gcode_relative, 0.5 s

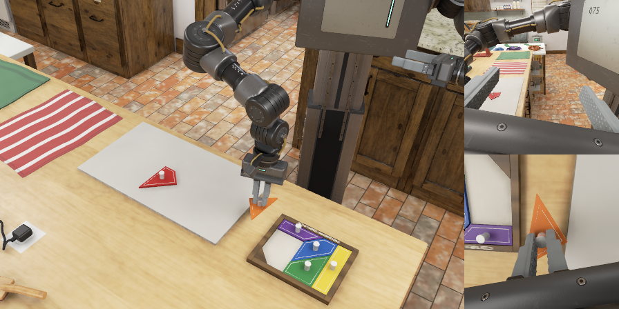R 579 -210 89, 17 -2 -99, -14 -99 0, 14. L 367 99 435, -41 -91 -7, -88 41 -25, 110. Camera 1509 -152 1006, -76 -11 -64, -17 98 3

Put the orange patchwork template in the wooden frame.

T1 G91 G1 X33.1 Y39.3 Z-2.7 A-0.1 B-0.1 C-20.3 S0.3
